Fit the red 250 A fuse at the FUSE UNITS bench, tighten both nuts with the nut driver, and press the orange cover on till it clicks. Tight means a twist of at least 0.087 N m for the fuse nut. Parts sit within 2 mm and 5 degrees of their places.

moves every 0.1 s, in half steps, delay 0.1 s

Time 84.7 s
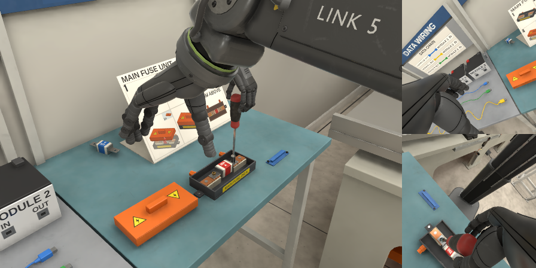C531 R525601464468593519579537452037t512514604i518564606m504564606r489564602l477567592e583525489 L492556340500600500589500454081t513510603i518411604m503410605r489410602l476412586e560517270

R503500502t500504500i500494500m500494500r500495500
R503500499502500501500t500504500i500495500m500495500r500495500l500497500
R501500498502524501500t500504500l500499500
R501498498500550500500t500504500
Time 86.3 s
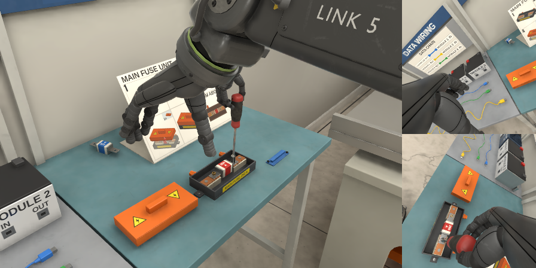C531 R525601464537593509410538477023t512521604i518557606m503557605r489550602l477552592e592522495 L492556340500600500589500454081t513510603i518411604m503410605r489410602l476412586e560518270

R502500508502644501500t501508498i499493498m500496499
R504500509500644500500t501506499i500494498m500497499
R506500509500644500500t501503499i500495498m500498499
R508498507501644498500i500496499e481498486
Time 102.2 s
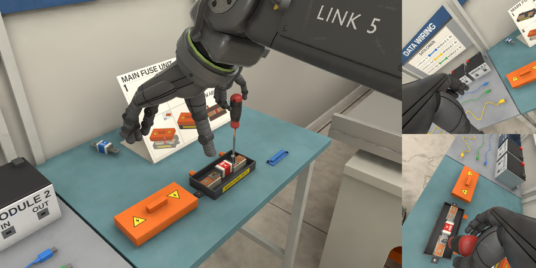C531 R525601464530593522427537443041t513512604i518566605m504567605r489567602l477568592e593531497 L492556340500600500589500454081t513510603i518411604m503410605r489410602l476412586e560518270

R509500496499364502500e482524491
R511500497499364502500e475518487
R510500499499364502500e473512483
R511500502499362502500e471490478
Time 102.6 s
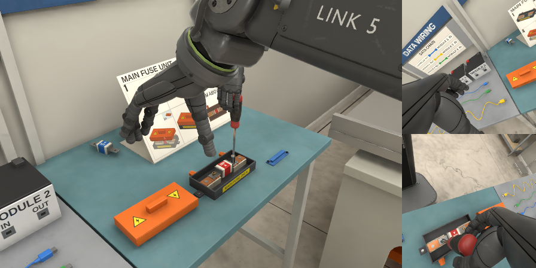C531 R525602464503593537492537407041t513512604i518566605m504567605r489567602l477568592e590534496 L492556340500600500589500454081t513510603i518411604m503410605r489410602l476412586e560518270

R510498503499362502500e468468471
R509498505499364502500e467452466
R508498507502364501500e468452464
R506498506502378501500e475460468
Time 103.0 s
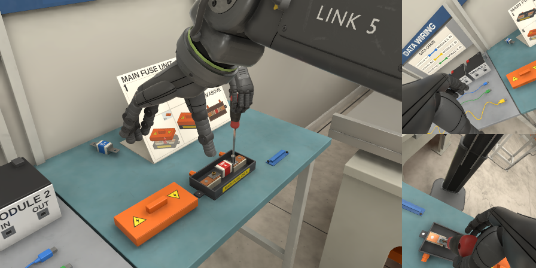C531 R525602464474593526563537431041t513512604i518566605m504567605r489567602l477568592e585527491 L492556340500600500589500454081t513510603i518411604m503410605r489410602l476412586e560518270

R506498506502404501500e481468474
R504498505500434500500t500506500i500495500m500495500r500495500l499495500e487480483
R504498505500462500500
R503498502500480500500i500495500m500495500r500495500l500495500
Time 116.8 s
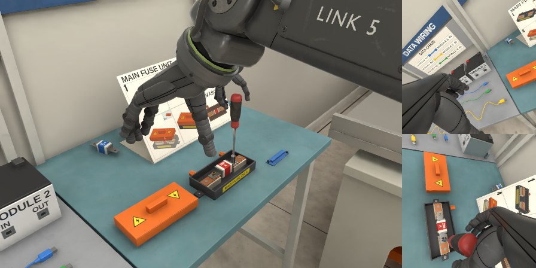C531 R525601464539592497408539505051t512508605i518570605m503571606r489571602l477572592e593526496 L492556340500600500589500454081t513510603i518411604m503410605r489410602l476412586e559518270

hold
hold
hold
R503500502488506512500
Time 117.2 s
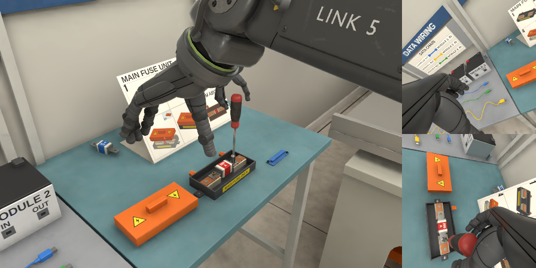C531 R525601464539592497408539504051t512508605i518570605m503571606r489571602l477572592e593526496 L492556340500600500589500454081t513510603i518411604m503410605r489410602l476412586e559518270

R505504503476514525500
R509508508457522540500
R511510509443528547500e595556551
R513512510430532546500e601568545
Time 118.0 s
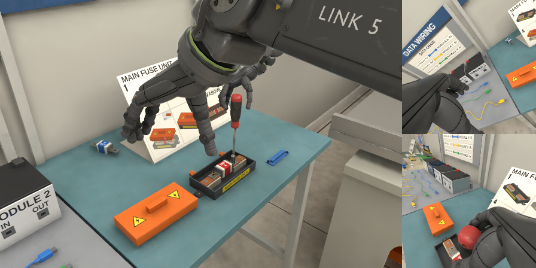C531 R525605463493572431402509520051t512508605i518570605m503571606r489571602l477572592e619547508 L492556341500600500589500454081t513510603i518411604m503410605r489410602l476412586e559518270

R506520509422532532500
R508520510424532536500
R508520507423532538500
R508522507432532536500e560674405
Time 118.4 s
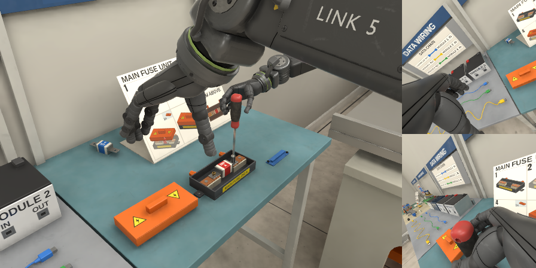C531 R524607463469531410406502533051t512508605i518570605m503571606r489571602l477572592e631574502 L492556341500600500589500454081t513510603i518411604m503410605r489410602l476412586e559518270

R508520507442528530500e546652397
R508516507460520520500e530606415
R507510504477512512500t501501500i500499500m501498500r500499500
R503504502t501505500i500495500m501495500r500495500l500496500
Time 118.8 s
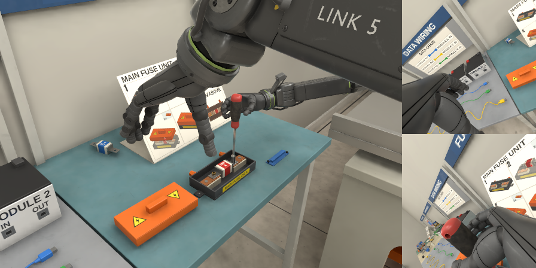C531 R525609464455502411411500545050t512508605i518570605m503571606r489571602l477572592e638594488 L492556340500600500589500454081t513510603i518411604m503410605r489410602l476412586e559518270

Rm500495500
Rt500504500i500495500m500494500r500495500
Rt500504500i500495500m500494500r500495500l500497500
Rt500504500i500495500m500494500r500495500l500497500
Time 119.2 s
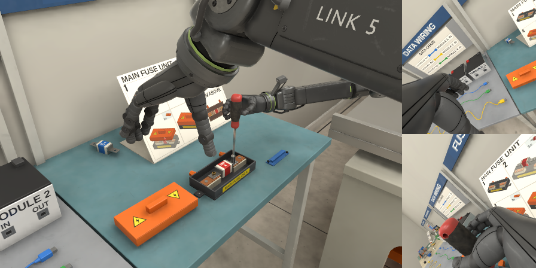C531 R525609464454500411411500546038t513513605i518564605m503563606r489565602l477568592e638595487 L492556341500600500589500454081t513510603i518411604m503410605r489410602l476412586e559518270

Rt500504500i500494500m500494500r500495500
Rt500505500i500494500m500494500r500494500l500497500
Rt500505500i500494500m500494500r500494500l500497500
Rt500505500i500494500m500494500r500494500l500497500
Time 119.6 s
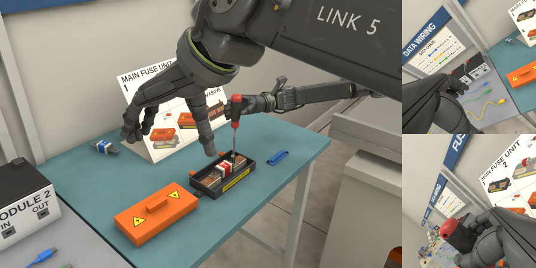C531 R525609464454500411411500546026t513518605i518557606m503556606r489558602l477564592e638595487 L492556341500600500589500454081t513510603i518411604m503410605r489410602l476412586e559518270

Rt499500500i500494500m500493500r500494500l500497500
Rt500510498i500495499m500497499r500493500l500493500
Rt502523493i499491496m500495497l500489500
Rt504535486i499487494m500494495r501495498
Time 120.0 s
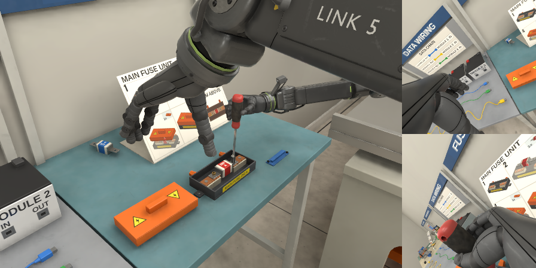C531 R525609464454500411411500546023t513518605i518554605m503554606r489553603l477557592e638595487 L492556341500600500589500454081t513510603i518411604m503410605r489410602l476412586e559518270

Ri499485494m500492496r501493497
R503498499t504533487i500483494m501490496l500497499
Rr501493498l500496499
Ri499483494l500497499
Ri498484494r501494498
hold
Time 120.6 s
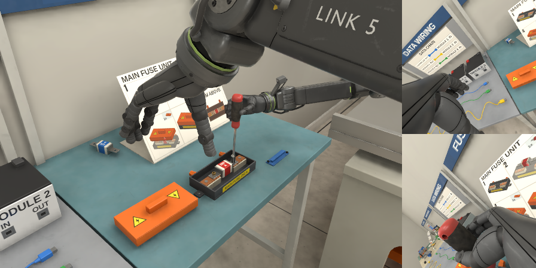C531 R525609464454500411411499546021t513520605i517554605m504554605r489553603l477552592e638595487 L492556341500600500589500454081t513510603i518411604m503410605r489410602l476412586e559518270

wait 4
R502496497
hold
hold
hold
R503478499
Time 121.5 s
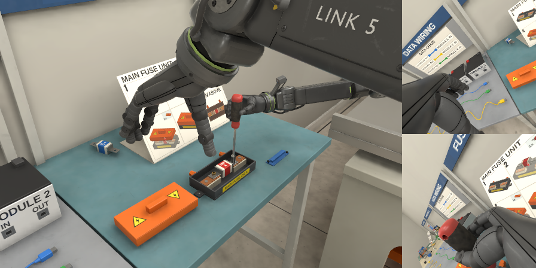C531 R524609464454500411411500546021t513520605i517554605m504554605r489553603l477552592e638595487 L492556341500600500589500454081t513510603i518411604m503410605r489410602l476412586e559518270

R499460497499502497500e502488513
R476448490498506492500e487484518
R449456483495514485500t502533486m500492497e463478522
R418472474492522479500e430464530
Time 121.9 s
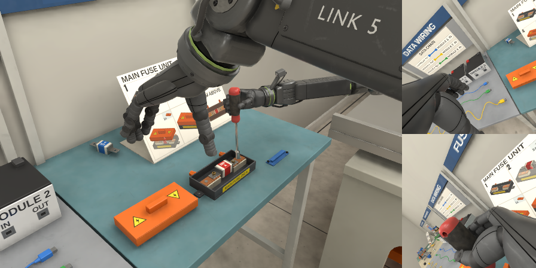C531 R520602462452501413413504548021t515520605i517554605m504553605r489551602l477550591e636593490 L493556340500600500589500454081t513510603i518411604m503410605r489410602l476412586e559518270

R400488468491526476500
R394498466491528473500
R403506471492528474500
R430516481496522479500
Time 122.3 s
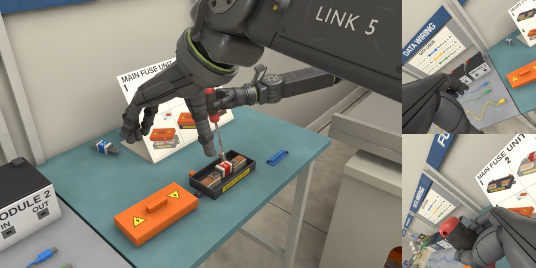C531 R502601456439503421423520560021t515521604i517554605m504553605r489551602l477550591e617582496 L492556341500600500589500454081t513510603i518411604m503410605r489410602l476412586e559518270

R459524491499514486500
R481520496t500532487m500492497
hold
R500502500501502498500
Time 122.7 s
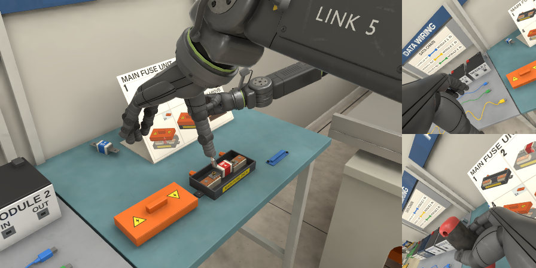C531 R496604455435507424428524565021t515520604i517554605m503553605r489551602l477550591e610579496 L492556340500600500589500454081t513510603i518411604m503410605r489410602l476412586e559518270

hold
hold
hold
R504498498504510498500
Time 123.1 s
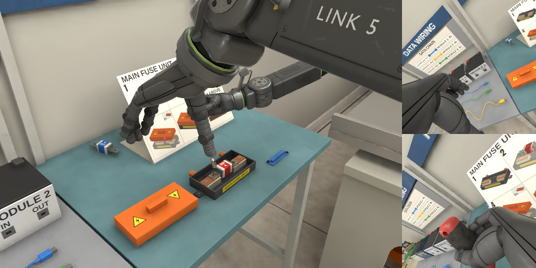C531 R496604455434507425428524565021t515521604i517554605m503553605r489551602l477550591e609578496 L492556340500600500589500454081t513510603i518411604m503410605r489410602l476412586e559518270

R502496497508518498500t499532486l501499500
R502494497511526497500
R500498496511530497500
R500502496509530496500
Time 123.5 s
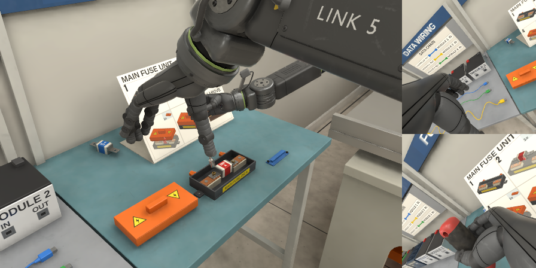C531 R495604455425512435438521575021t514521604i517554605m503553605r489552602l477550592e607575497 L492556340500600500589500454081t513510603i518411604m503410605r489410602l476412586e559518270

R500506496508526498500
R501514498505516499500
R504522498
R504518500
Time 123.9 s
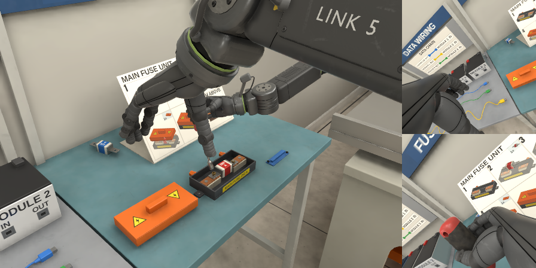C531 R495606455418515444447519583021t514521604i517554605m503553605r489552602l477550592e605577495 L492556340500600500589500454081t513510603i518411604m503410605r489410602l476412586e559518270

hold
hold
Rt499532487l500499500
hold
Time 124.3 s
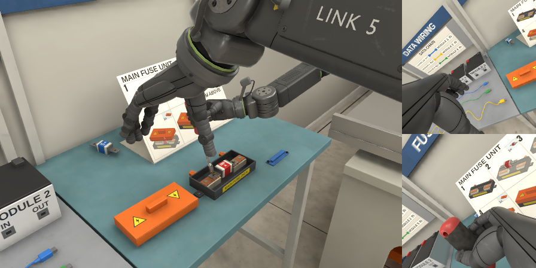C531 R495608455418515445447519583021t514520604i517554605m503553605r489552602l477550592e605577494 L492556340500600500589500454081t513510603i518411604m503410605r489410602l476412586e559518270

hold
R502500501
R501502503499500497500
R502504504l501498499
R503504502
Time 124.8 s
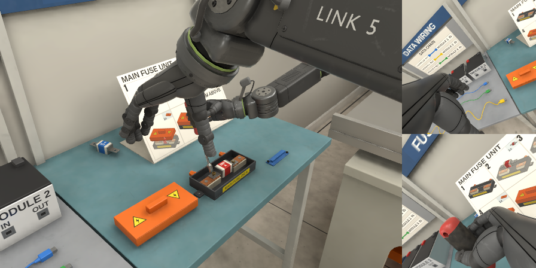C531 R495608455418516445448520583021t514520604i517554605m503553605r489552602l477551592e605577494 L492556340500600500589500454081t513510603i518411604m503410605r489410602l476412586e559518270

R507502500
R509500496e499496502
R512500496e499496502
R512500496
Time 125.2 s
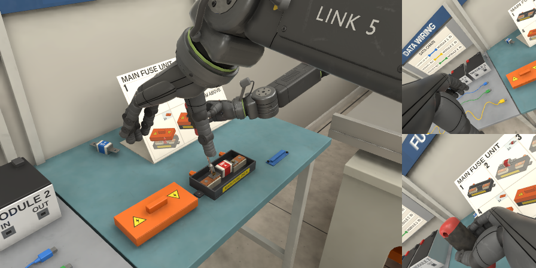C531 R495609454418516445448520583021t514520604i517554605m503553605r489552602l477550591e605577495 L492556340500600500589500454081t513510603i518411604m503410605r489410602l476412586e559518270

R512500496t498532487l500499500
R512500496
R513500494
R516500493501500503500
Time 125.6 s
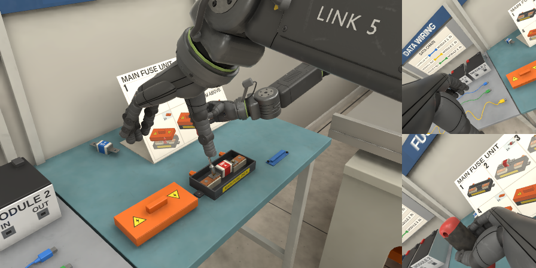C531 R497609454418516445448520583021t513520604i517554605m503553605r489552602l477551592e605577495 L492556340500600500589500454081t513510603i518411604m503410605r489410602l476412586e559518270

R520500491503500507500
R523498488505500510500
R526496488509504512500
R526498488509508512500
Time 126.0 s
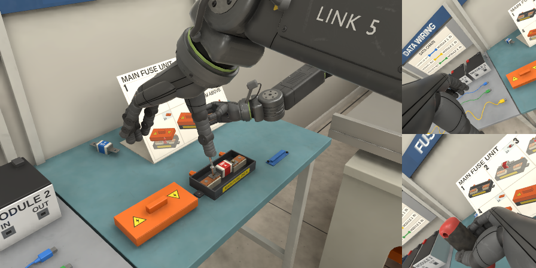C531 R500608452418514445447515583021t513520604i517554605m503553605r489552603l477551592e608579495 L492556340500600500589500454081t513510603i518411604m503410605r489410602l476412586e559518270

R521498489508514510500
R517498492506520506500
R511498493505524503500
R510500495506524501500
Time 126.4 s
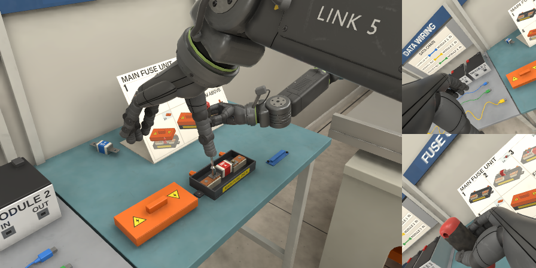C531 R503608451412512454454509589021t513520604i517554605m503553605r489552603l477551592e608583492 L492556340500600500589500454081t513510603i518411604m503410605r489410602l476412586e559518270

R508500495504524500500
R508500498504526500500i500484495m500493498l501497499
R509500496504526500500
R509498496506524501500
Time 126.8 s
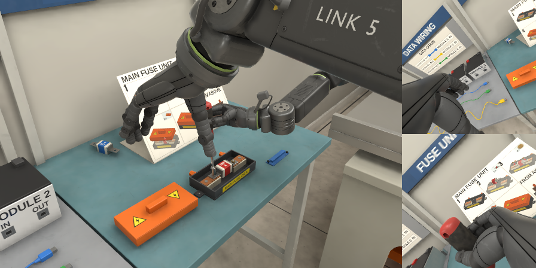C531 R503608450406513468468506595021t513520604i518554605m503554606r489552603l477551592e606587488 L492556340500600500589500454081t513510603i518411604m503410605r489410602l476412586e559518270

R510498495506524501500e493536465
R510498495507524504500e502544459
R517498492506522509500e511550455
R521498489509516512500e517548457
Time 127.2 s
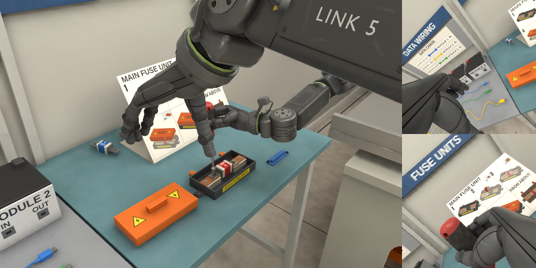C531 R504608450402512482482501598021t513520604i518554605m503554606r489552603l477551591e606593482 L492556340500600500589500454081t513510603i518411604m503410605r489410602l476412586e559518270

R526500488510510518500e525544463
R526502488512504519500e527540467
R518502494508502514500e523530474
R507502500e516520482
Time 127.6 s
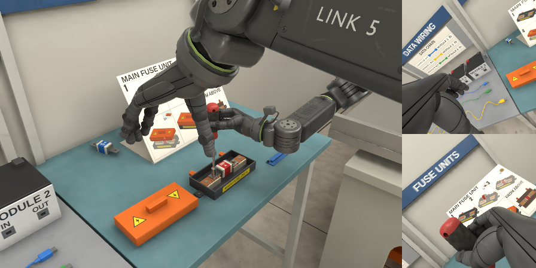C531 R508608448401503488488494599021t513520604i518554606m503554606r489552603l477550591e610600476 L492556340500600500589500454081t513510603i518411604m503410605r489410602l476412586e559518270

hold
R502500501502500501500
hold
hold
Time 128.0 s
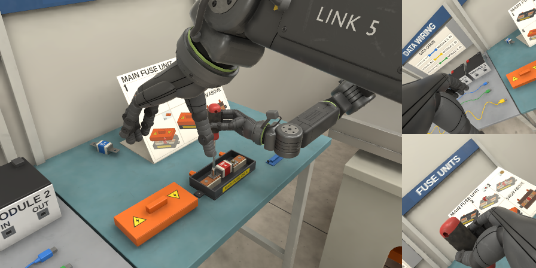C531 R508608448401502488488493599021t513520604i518554606m503554606r489552602l477550591e611602475 L492556340500600500589500454081t513510603i518411604m503410605r489410602l476412586e559518270

hold
hold
hold
R502500504
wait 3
R504498500t498530488i499485494r500495498l500499500
R504498498t497527490i500487495m501494498e505508491
Rt496524491i500488496m501495498r500496498
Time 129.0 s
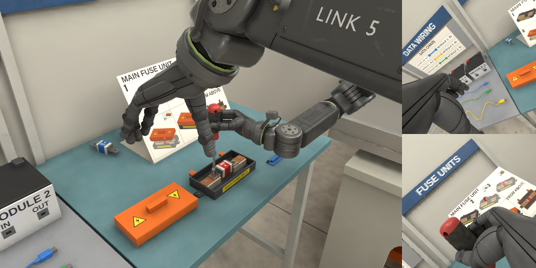C531 R508608448401502488488493599021t513520604i517554605m503553606r489552602l477550591e612602475 L492556340500600500589500454081t513510603i518411604m503410605r489410602l476412586e559518270

Rt497518495i500491498m501496499r501497499
Rt499506499i499497500m500499500r500499500l500499500
Rt500499500i499500500m499500500r500501500l500501500
Ri500501500m499501500r500501500l500502500
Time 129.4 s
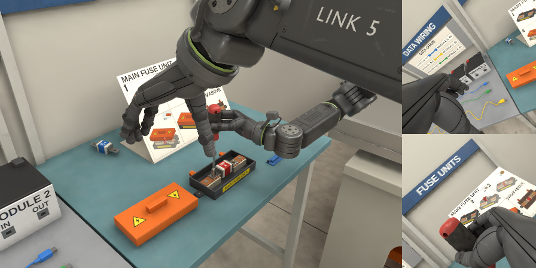C531 R508608448401502488488492599024t513518605i517555606m503554606r489552602l477551592e612603474 L492556340500600500589500454081t513510603i518411604m503410605r489410602l476412586e559518270

Rt500499500i500502500m500502500r500502500
Rt500499500i500503500m500503500r500503500l500503500
Rt500496499i500506499m500507499r500507500l500507500
Rt500493499i500510499m500511499r501512500l498514500
Rt500490500i500513500m500513500r501511500l500517500
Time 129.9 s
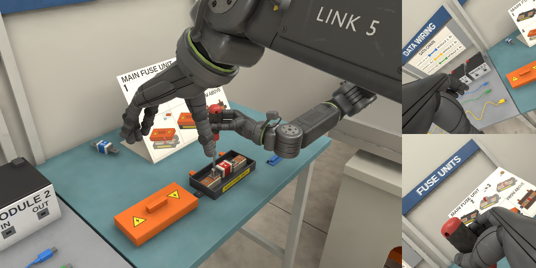C531 R508608448401502488488492599032t513515604i517560605m503559605r489558602l477556592e612603474 L492556340500600500589500454081t513510603i518411604m503410605r489410602l476412586e559518270

Rt500493500i500509500r501511500l500513500
Rl502507500
Rl501503500
Rt500500501
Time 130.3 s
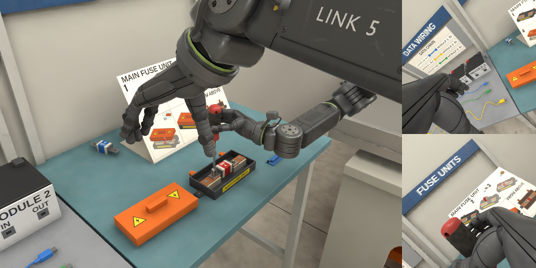C531 R508608448401502488488492599050t513507604i517571605m503570606r490570603l477573592e612603474 L492556340500600500589500454081t513510603i518411604m503410605r489410602l476412586e559518270

hold
Rt500501500
hold
R502500501501498498500
R503496502504484486500e515488521
R502492504509464473500
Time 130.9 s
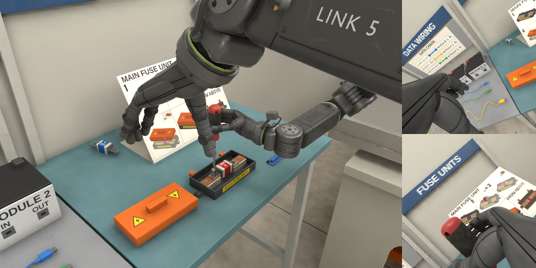C531 R508608448401504486485492599050t513508604i517571605m503570606r490571603l477573592e613602475 L492556340500600500589500454081t513510603i518411604m503410605r489410602l476412586e559518270

R501486505514444457500
R501484505517434449500
R502484504515442455500
R504488500510456468500
